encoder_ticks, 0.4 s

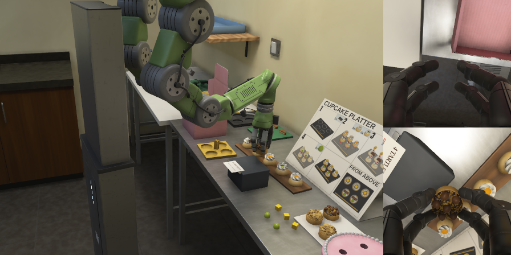R joints -13 -25 62 66 45 -128 21, 438 -119 123, 1 -1 -100, 80 60 0, 31, tips 19 -23 146, 18 24 146, -18 23 146, -18 -24 146. L joints 44 -19 57 69 52 -137 98, 356 461 145, 0 0 -100, 0 -100 0, 24, tips 18 20 147, 18 -20 147, -18 -20 147, -18 20 146. Torso joints 843. Base. Camera -341 -1073 724, 41 82 -40, 90 -45 2
1903,1761,2755,2793,2561,593,2292,31,19,-23,146,18,24,146,-18,23,146,-18,-24,146,2546,1835,2697,2833,2637,489,3164,24,18,20,147,18,-20,147,-18,-20,147,-18,20,146,843,0,0,2048

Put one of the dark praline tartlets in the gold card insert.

1744,1821,2736,2728,2544,630,2439,16,19,-15,143,18,13,143,-18,12,143,-18,-13,143,2546,1834,2702,2832,2642,483,3167,24,18,20,147,18,-20,147,-18,-20,147,-18,20,147,841,0,0,2048
